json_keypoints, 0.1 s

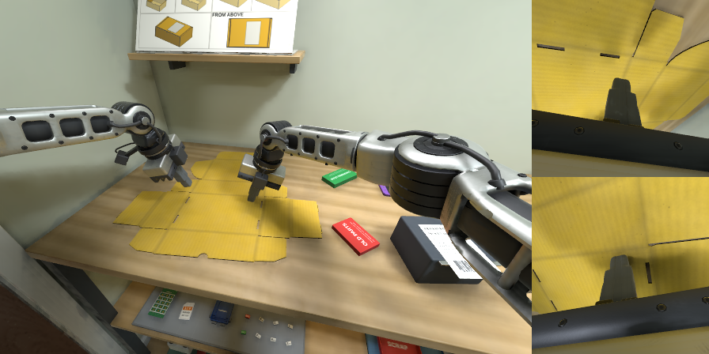R 595 39 816, 13 31 -94, -8 -94 -32, 0. L 597 216 865, 28 -23 -93, 96 -2 29, 0. Base. Head 0 34. Camera 127 0 1197, 83 0 -56, 0 -100 0
{"right": {"points": [578.9, 2.3, 928.8, 595.7, 48.5, 818.9, 594.0, 29.6, 812.5]}, "left": {"points": [564.1, 243.0, 977.0, 606.9, 215.5, 867.9, 587.8, 215.9, 862.1]}, "base": [0.0, 0.0, 0.000], "head": [-0.001, 0.594]}

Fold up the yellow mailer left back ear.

{"right": {"points": [579.2, 2.5, 917.2, 595.7, 47.7, 806.8, 594.0, 28.8, 800.6]}, "left": {"points": [565.6, 243.2, 976.1, 608.0, 215.5, 866.9, 588.8, 216.0, 861.2]}, "base": [0.0, -0.1, 0.000]}
